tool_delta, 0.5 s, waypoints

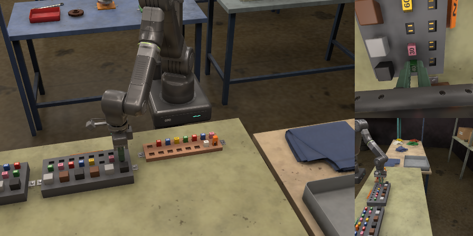R -196 914 1006, 0 100 0, -22 0 98, 12. Base. Camera 971, 0 60 80, 100 0 0

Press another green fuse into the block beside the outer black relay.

R500500501500500500515 B500500500
